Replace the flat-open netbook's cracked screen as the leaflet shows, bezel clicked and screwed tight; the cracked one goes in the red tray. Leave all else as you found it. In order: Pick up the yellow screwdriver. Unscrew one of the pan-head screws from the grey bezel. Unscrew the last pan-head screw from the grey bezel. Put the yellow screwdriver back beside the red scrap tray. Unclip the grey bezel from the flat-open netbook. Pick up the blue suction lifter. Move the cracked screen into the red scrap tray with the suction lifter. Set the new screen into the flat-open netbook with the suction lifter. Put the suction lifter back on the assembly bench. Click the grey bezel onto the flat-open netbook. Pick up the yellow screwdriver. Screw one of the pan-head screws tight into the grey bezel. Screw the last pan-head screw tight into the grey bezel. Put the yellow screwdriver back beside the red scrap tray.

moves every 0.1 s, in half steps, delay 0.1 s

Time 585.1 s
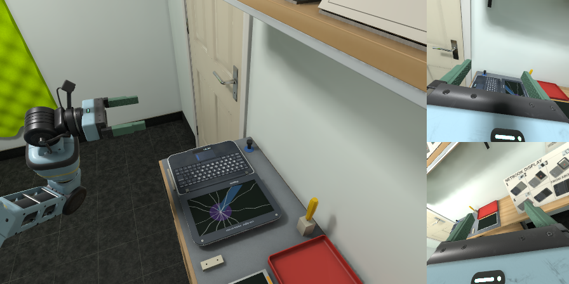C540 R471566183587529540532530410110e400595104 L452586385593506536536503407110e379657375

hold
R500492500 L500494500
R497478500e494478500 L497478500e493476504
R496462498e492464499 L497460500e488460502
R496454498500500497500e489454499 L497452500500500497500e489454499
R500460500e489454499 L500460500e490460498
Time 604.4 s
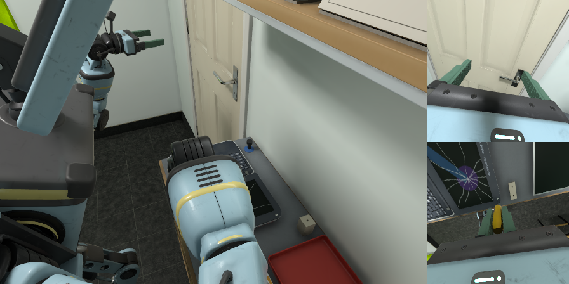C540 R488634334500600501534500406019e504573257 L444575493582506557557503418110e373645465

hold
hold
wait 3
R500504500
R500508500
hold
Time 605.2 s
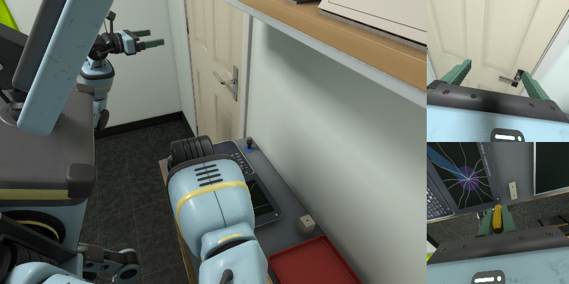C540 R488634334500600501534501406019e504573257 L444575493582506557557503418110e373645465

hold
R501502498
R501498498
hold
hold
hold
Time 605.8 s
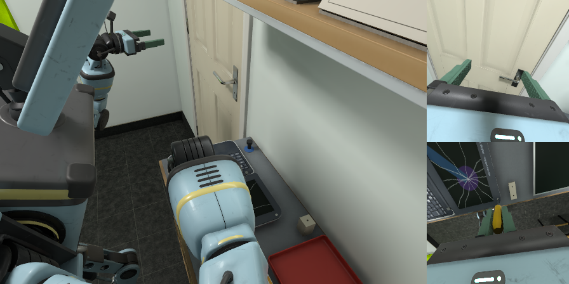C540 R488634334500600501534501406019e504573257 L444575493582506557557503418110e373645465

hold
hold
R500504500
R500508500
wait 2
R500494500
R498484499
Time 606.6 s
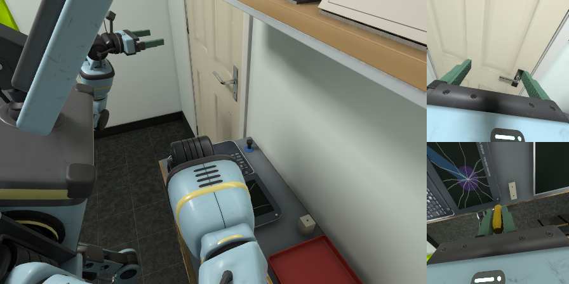C540 R488634334500600500534500406019e504573257 L444575493582506557557503418110e373645465

R498486499
hold
hold
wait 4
R502506501
R504512501
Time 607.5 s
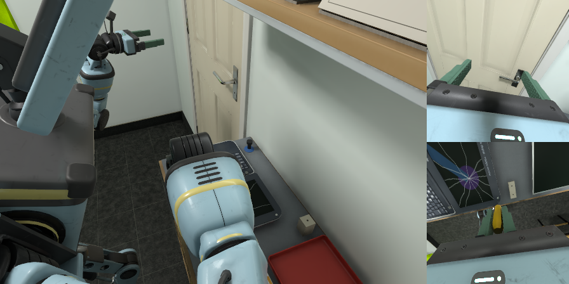C540 R488632334500600501534501406019e504572257 L444575493582506557557503418110e373645465

R502510501
hold
hold
R500504500
R500508500
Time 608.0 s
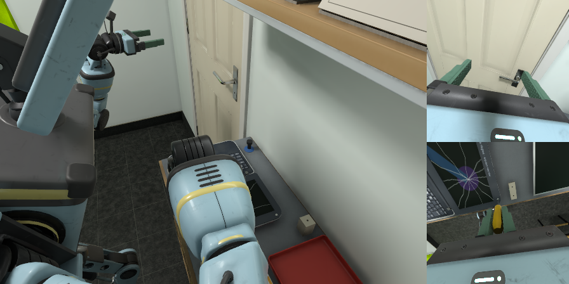C540 R488634334500600501534500406019e504573257 L444575493582506557557503418110e373645465

R500506500
hold
hold
R500502500
R498498499
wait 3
R500504500
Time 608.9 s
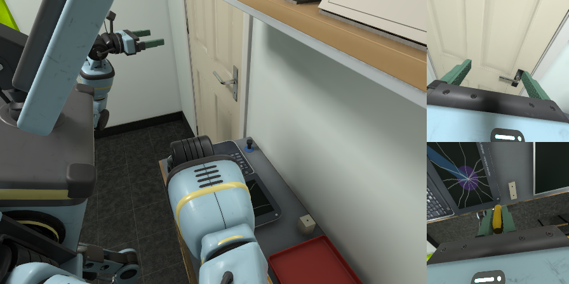C540 R488634334500600501534501406019e504573257 L444575493582506557557503418110e373645465

R500508500
hold
hold
R500502500498454499500e501498503
R500502500499408497500
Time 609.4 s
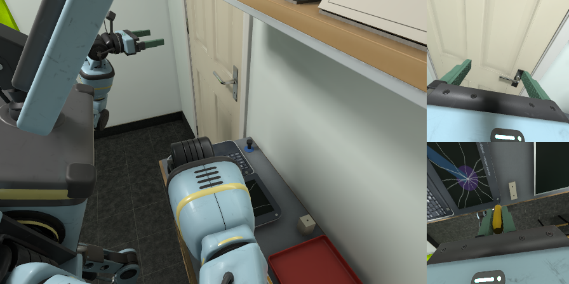C540 R488635334500600501538501407019e504573257 L444575493582506557557503418110e373645465

R500502500499392497500
R503502499501392498500e501510503
R503502499501392498500
R503502499501390498500
R503502499499392497500e503510503
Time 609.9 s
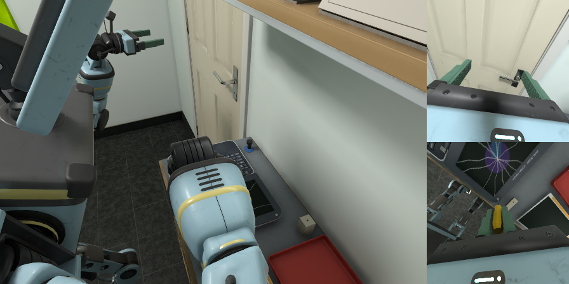C540 R488635334500600501599500483019e505576257 L444575493582506557557503418110e373645465

R503502499499392497500
R503502499500392496500
R503502499501392498500e501508503
R502502501501392498500
R502502501501394496500
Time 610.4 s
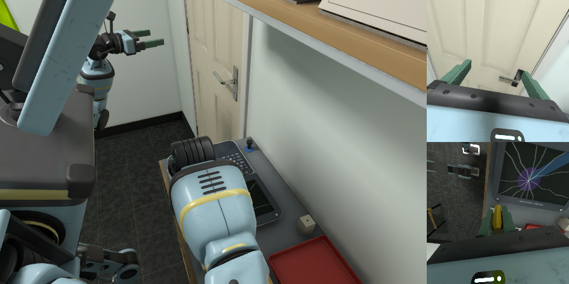C540 R488635334499600500572500570019e506579257 L444575493582506557557503418110e373645465

R502502501501392496500e501508503
R502502501501392498500
R502502501501392498500e501508503
R502502501501392496500
R502502501501392496500
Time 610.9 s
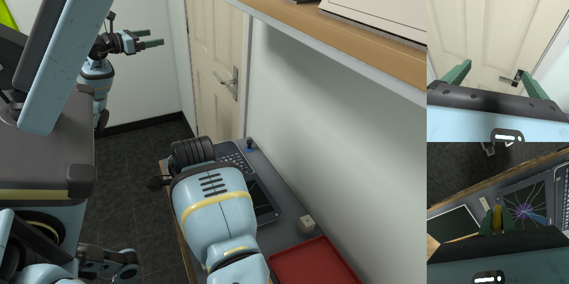C540 R488635334499600500478500598019e506581258 L444575493582506557557503418110e373645465

R502502501501394498500e501506503
R502502501501392498500
R502502501501398498500
R502502501501436498500
hold
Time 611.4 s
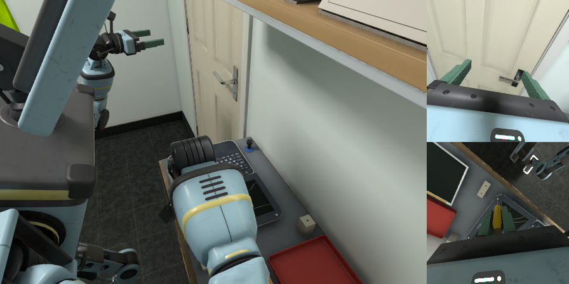C540 R488635334500600500404500528019e506584258 L444575493582506557557503418110e373645465

hold
hold
hold
R500494500501506498500
R498488499501518498500e498482495
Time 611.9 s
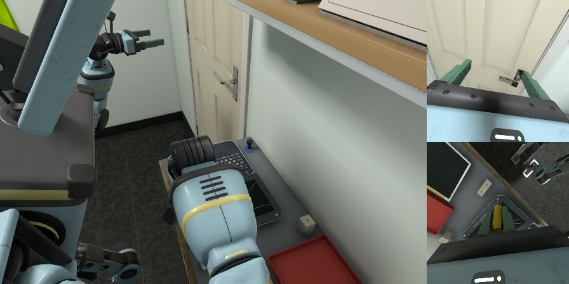C540 R488635334500600500403500525019e507585258 L444575493582506557557503418110e373645465

R498488499500554500500
R500496500501592503500
R500500500501610503500
R500500500499612502500e498486499
R499500502499612502500
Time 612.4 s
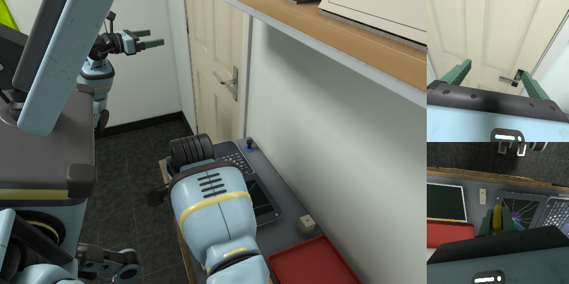C540 R488633334500600500443500582019e506582257 L444575493582506557557503418110e373645465

R499498502499614502500
R499500502499612502500e498484499
R500500500500614500500
R500498500500614500500
R500500500499612502500e500490500
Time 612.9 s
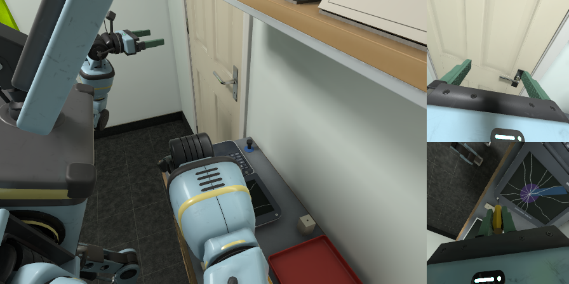C540 R488633334500600500537500593019e505578258 L444575493582506557557503418110e373645465

R502500501499612502500
R502500501500612500500e497486497
R502500501500612500500
R500498500501614503500
R500498500501614503500e494482498
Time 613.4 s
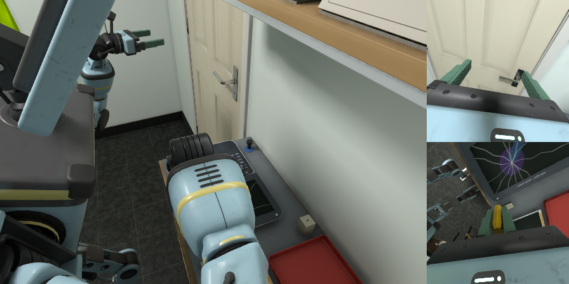C540 R488633334500600500599500512019e505575258 L444575493582506557557503418110e373645465

R500500500499614502500
R500502500499612502500
R500502500499612502500
R500502500499614502500e496482500
R500502500499614502500
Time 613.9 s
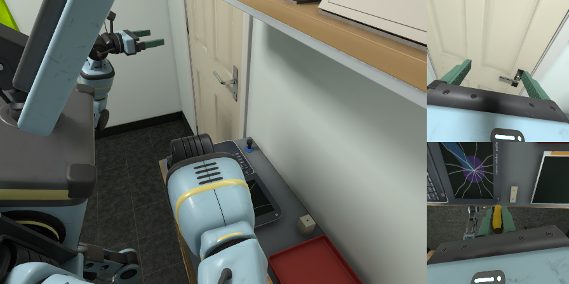C540 R488633334500600500558500418019e504572257 L444575493582506557557503418110e373645465

R501502498499614502500
R501504498499604502500
R500502500500564500500e497488503
R500500500500522500500
hold
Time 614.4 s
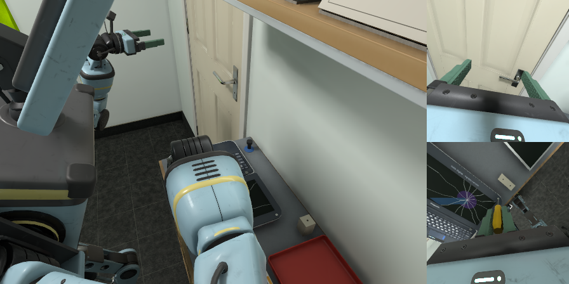C540 R488634334500600501468501405019e503568257 L444575493582506557557503418110e373645465

R500500500
R500500500500500500500
R500504500
R500508500
hold
hold
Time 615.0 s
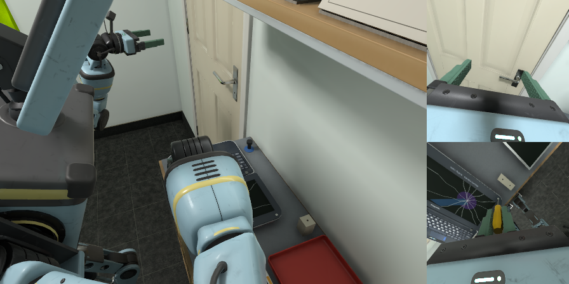C540 R488634334500600500467500405019e503568257 L444575493582506557557503418110e373645465

hold
hold
hold
R500500500
R500498500
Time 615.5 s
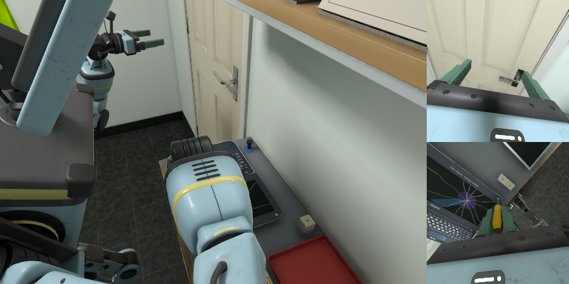C540 R488634334500600500467500405019e503568257 L444575493582506557557503418110e373645465

R500496500
hold
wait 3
R500502500
R500504500
R500508500
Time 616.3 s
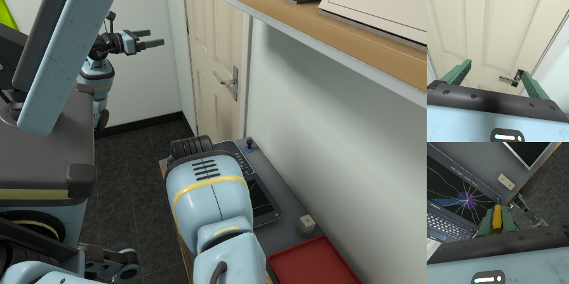C540 R488634334500600500468500405019e503568257 L444575493582506557557503418110e373645465

hold
hold
hold
hold
hold
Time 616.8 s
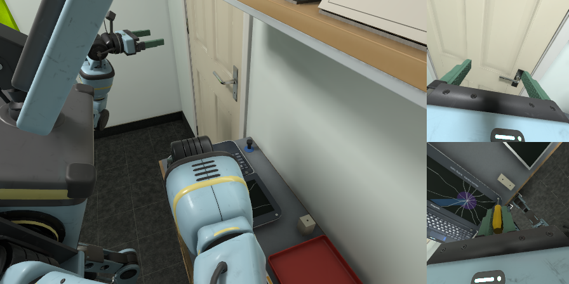C540 R488634334500600500468500405019e503568257 L444575493582506557557503418110e373645465

R499500497
R499498497
R500496500
hold
hold
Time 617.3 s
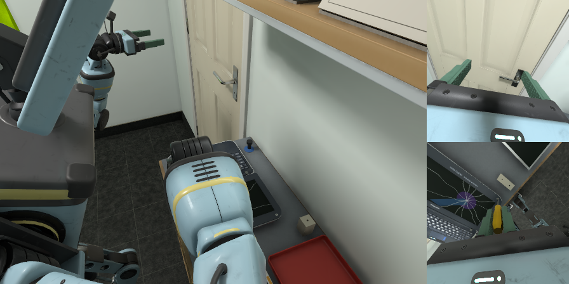C540 R488634333500600501468500405019e503568257 L444575493582506557557503418110e373645465

hold
R501504498
R501508498
R500506500
hold
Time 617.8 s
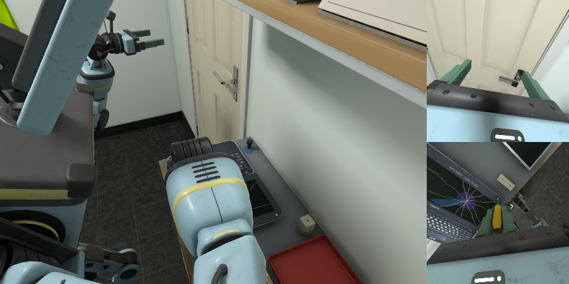C540 R488635333500600501468501405019e503569257 L444575493582506557557503418110e373645465

hold
R500502500500452500500
R500502500499404497500e504510501
R500502500499388497500
R500502500501386498500
R502502501500384500500e504514501
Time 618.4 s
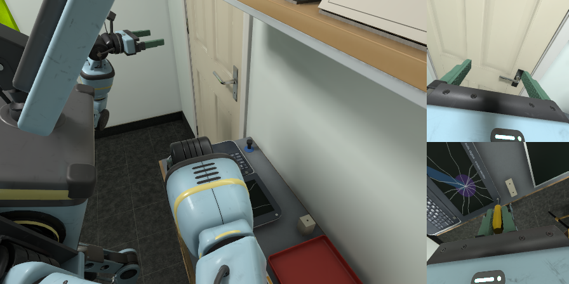C540 R488635334501600500523500403019e504571257 L444576493582506557557503418110e373645465

R502502501500384500500
R500502500501386498500e502508501
R500502500501388496500
R500502500501384498500
R500502500501386498500e502510501
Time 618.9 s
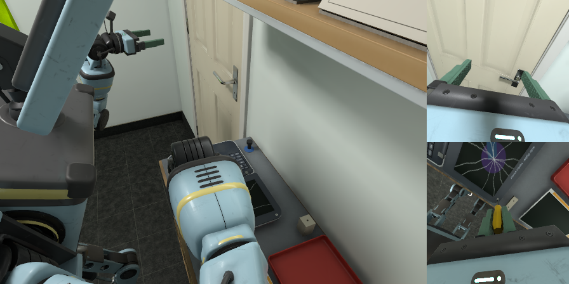C540 R488635334500600500597500477019e505574257 L444575493582506557557503418110e373645465

R500502500501386498500
R500502500501386498500
R500502500501386498500e504512501
R500502500501386498500
R500502500501386498500
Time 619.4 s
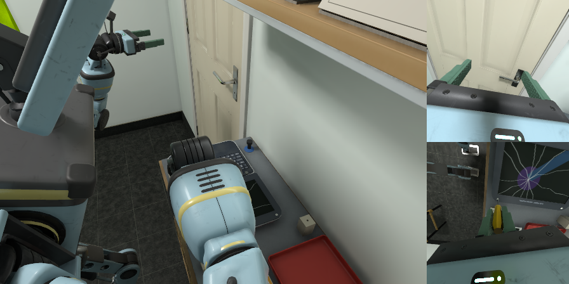C540 R488635334500600500566500576019e505577257 L444575493582506557557503418110e373645465

R501502498501386498500e501510498
R501502498501386498500
R501502498501384498500
R500502500499386497500e503508503
R500502500499386497500
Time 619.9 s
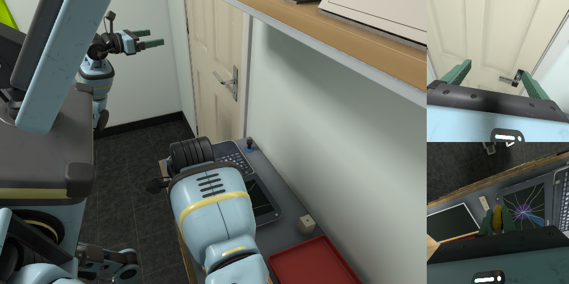C540 R488635334500600501463499593019e506581257 L444575493582506557557503418110e373645465

R501502498499386497500e502510501
R501502498501396498500
R501494498500438500500
R500488500500492500500
R500488500497550501500e499484502
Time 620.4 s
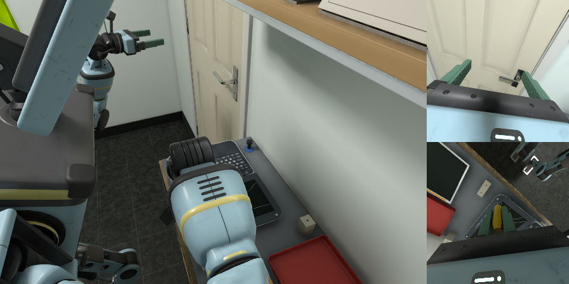C540 R488634334500600501404500527019e506583257 L444575493582506557557503418110e373645465

R500496500499594502500e497484501
R499498502500610500500
R499500502499612502500e499486504
R499500502499614502500
R500500500499614502500
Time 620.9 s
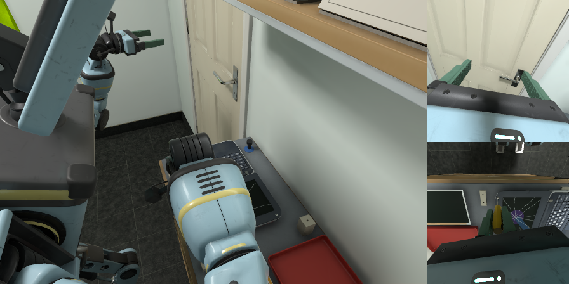C540 R488633334500600500443500582019e506579258 L444575493582506557557503418110e373645465

R500498500502612501500e497486497
R502500501502612501500
R502500501499614502500
R500500500499612502500e497486503
R501498503500612500500
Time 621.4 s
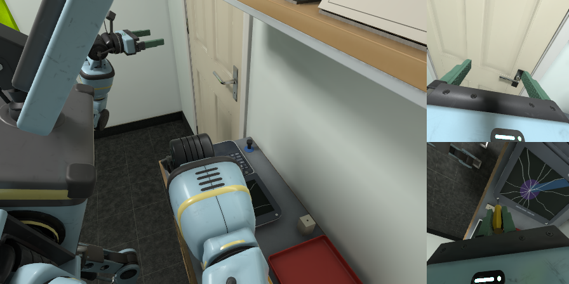C540 R488633334500600500546500589019e505577257 L444575493582506557557503418110e373645465

R500500500499612502500e496484499
R500500500499614502500
R500500500500614500500
R500500500500612500500e496484499
R501500498501614503500
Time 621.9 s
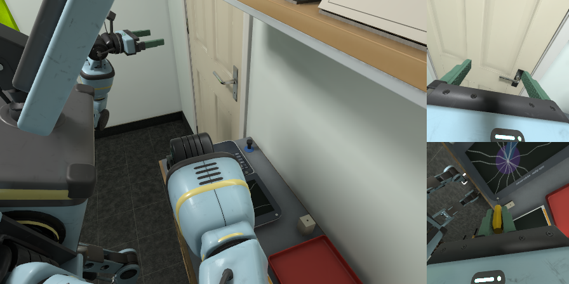C540 R488633334500600500600500501019e504573258 L444575493582506557557503418110e373645465

R501500498501614503500
R501502498499614502500e495484502
R500502500499612502500
R499502502499614502500
R500502500499614502500e495482502
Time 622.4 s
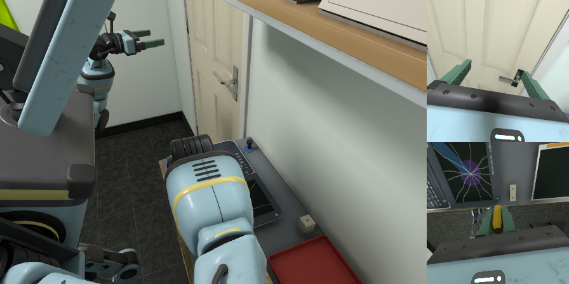C540 R488633334500600500538500408019e503569257 L444576493582506557557503418110e373645465

R501502498499606502500
R500500500499566502500
hold
R500500500
R500500500500500500500
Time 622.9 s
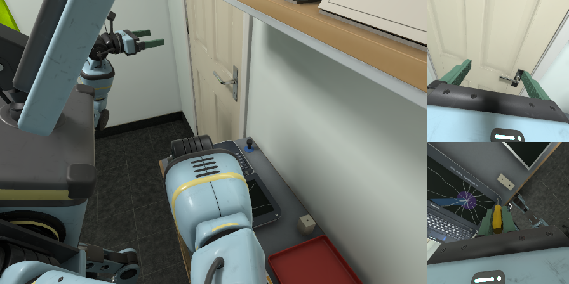C540 R488634333500600500468500405019e502566257 L444575493582506557557503418110e373645465

hold
R500500500
hold
R500502500
R500504500
R500506500
R500506500
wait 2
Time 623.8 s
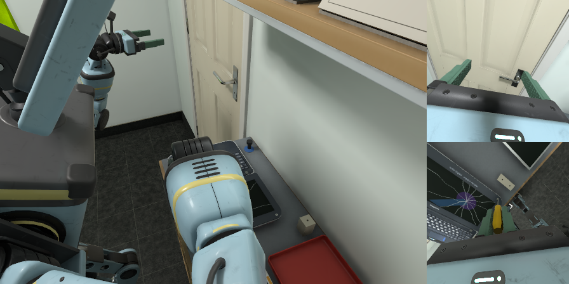C540 R488635333500600500468500405019e503566258 L444575493582506557557503418110e373645465

R500502500501452498500
R500502500501404498500e504514501
R500502500501388498500
R500502500501386498500e503510499
R500502500501382498500
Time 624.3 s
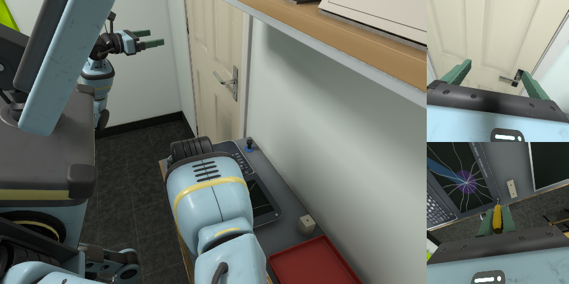C540 R488635334500600500523500403019e503569257 L444576493582506557557503418110e373645465

R500502500501384498500
R502502501501386498500e504516501
R500502500501386498500
R500502500501386498500e503514503
R500502500501386498500
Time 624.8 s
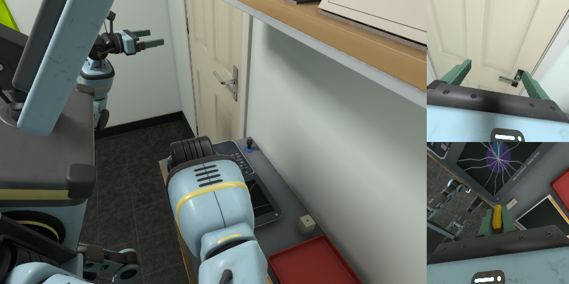C540 R488635334500600500599500487019e504573257 L444575493582506557557503418110e373645465

R500502500501386498500e502510501
R500502500501386498500
R500502500499386497500
R500502500501386498500e502510501
R501502498501386498500
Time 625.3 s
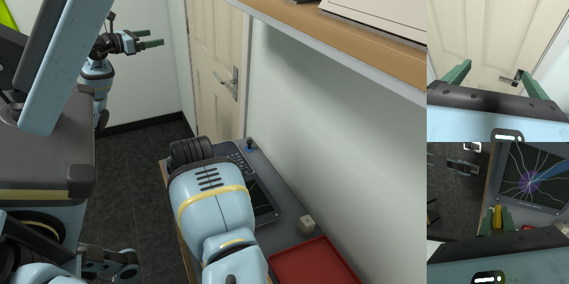C540 R488634334500600500557500582019e505576258 L444575493582506557557503418110e373645465

R501502498501384498500
R500502500501386498500e502510501
R500502500499386497500
R500502500499386497500e503506499
R501502498501386498500
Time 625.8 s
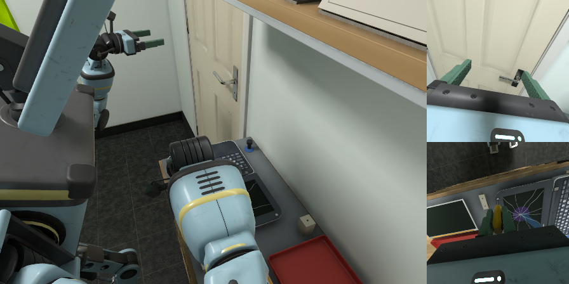C540 R488634334500600500453500588019e506579257 L444575493582506557557503418110e373645465

R501502498500386500500
R501502498500394500500e501512503
R501494498498438499500
R500488500498494499500
R500490500500550500500
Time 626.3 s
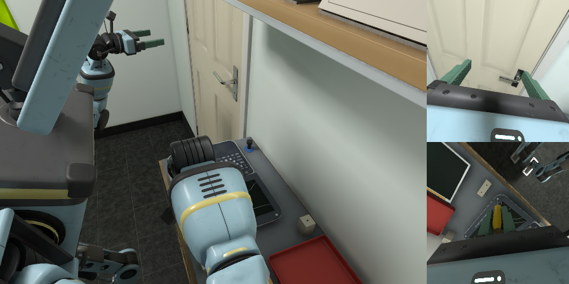C540 R488634334500600500404500527019e506581257 L444575493582506557557503418110e373645465

R499496502500592500500e499486497
R499498502499612502500
R499498502499612502500e499486497
R500500500499612502500
R500500500500612500500e496486499
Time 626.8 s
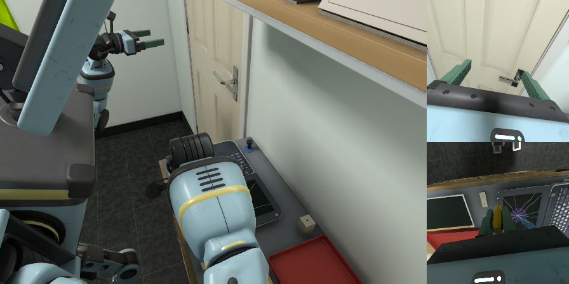C540 R488633334500600500462500593019e505578258 L444575493582506557557503418110e373645465

R500500500502614501500
R499500502501614503500e496488499
R501500503499614502500
R502498501499614502500
R500498500499612502500e496484499
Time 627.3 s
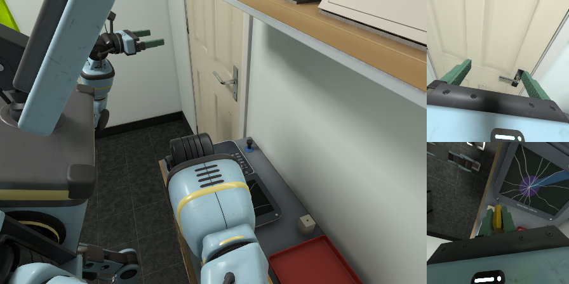C540 R488633334500600500564500577019e505575258 L444575493582506557557503418110e373645465

R500500500499614502500
R502500501500614500500e496484499
R503502499500614500500
R500498500499614502500e496484500
R500500500499614502500
